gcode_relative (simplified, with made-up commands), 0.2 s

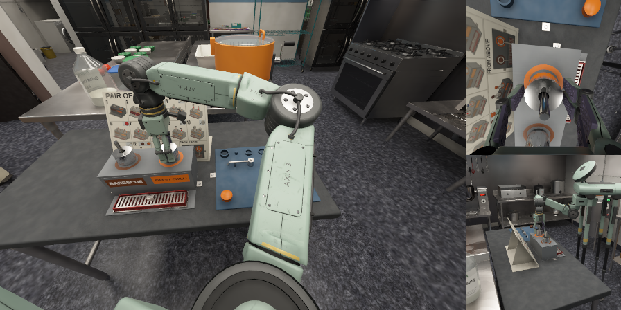R 566 363 959, 0 0 -100, -89 -47 0, 69. Base. Camera 235 25 1335, 69 22 -69, 30 -95 0

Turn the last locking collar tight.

G91 G1 X0.0 Y0.0 Z0.0 A0.0 B0.0 C6.9 S69.3
